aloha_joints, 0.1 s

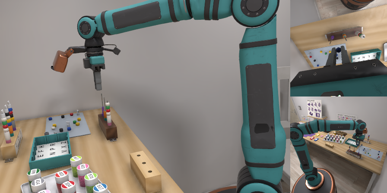R joints 60 0 98 0 82 -43, 357 -515 178, 0 0 -100, 29 96 0, 16. Base. Camera 796 363 379, -58 -77 -25, -79 62 -6
[1.048, -0.006, 1.715, -0.001, 1.429, -0.757, 0.14, 0.000, 0.000, 0.000]

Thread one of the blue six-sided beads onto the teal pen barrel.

[1.026, -0.050, 1.773, -0.002, 1.415, -0.700, 0.00, 0.000, 0.000, 0.000]
